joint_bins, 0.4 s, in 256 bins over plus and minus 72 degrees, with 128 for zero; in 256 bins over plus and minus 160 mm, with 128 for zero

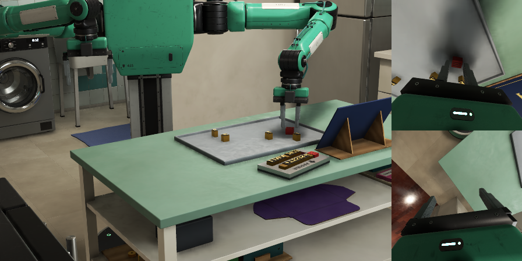R joints 96 43 -84 103 -83 99 -119, 573 -198 1100, 0 0 -100, 0 100 0, 110. L joints 93 82 -111 118 80 -67 16, 465 438 899, 11 -4 -99, 36 93 0, 34. Torso joints 657. Base. Camera 2295 -88 1450, -95 11 -29, 12 99 -2

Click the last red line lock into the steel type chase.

128 128 128 128 128 128 128 255 127 128 127 127 127 130 128 78 128 128 128 128
